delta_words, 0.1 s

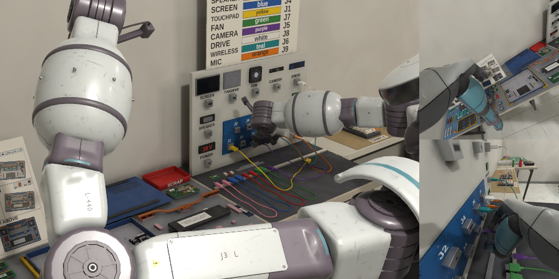R 194 820 1977, -34 83 45, 82 2 58, 0, tips 24 44 132, 28 71 135, 9 56 78. L -240 404 1097, 0 100 0, 63 0 -78, 119, tips 21 14 152, 30 -130 154, 6 -130 154. Base. Camera 887, 1 38 93, 100 -1 0

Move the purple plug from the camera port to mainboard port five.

R left 5 up 1 away 3 tipright 1t502513494i502487493m500500500 L left 1 down 1 B500500500
